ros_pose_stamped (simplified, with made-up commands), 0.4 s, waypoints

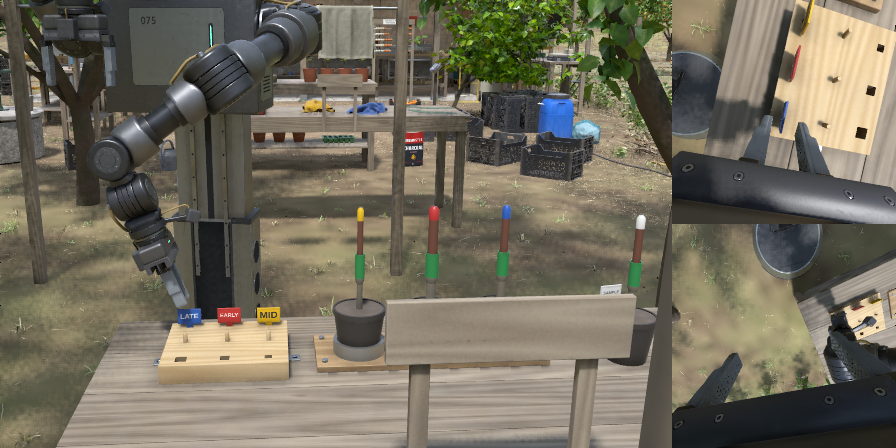R 370 -115 487, 0 0 -100, 0 100 0, 110. L 486 104 95, -5 37 -93, 98 21 3, 30. Base. Camera 1736 555 588, -96 -12 -26, -13 99 0
right_pose: {position: {x: 0.3697, y: -0.1152, z: 0.4866}, orientation: {x: 0.000, y: -1.000, z: 0.000, w: 0.000}}
right_gripper: {position: 0.1100}
left_pose: {position: {x: 0.4864, y: 0.1045, z: 0.0947}, orientation: {x: -0.614, y: -0.766, z: -0.131, w: 0.138}}
left_gripper: {position: 0.0295}
base: {forward: 0.0000, left: 0.0000, turn_left: 0.000}

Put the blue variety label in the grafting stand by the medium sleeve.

right_pose: {position: {x: 0.3698, y: -0.1156, z: 0.4866}, orientation: {x: -0.001, y: -1.000, z: 0.000, w: 0.000}}
left_pose: {position: {x: 0.4869, y: 0.1057, z: 0.0551}, orientation: {x: -0.620, y: -0.762, z: -0.127, w: 0.140}}
base: {forward: -0.0002, left: 0.0000, turn_left: 0.000}
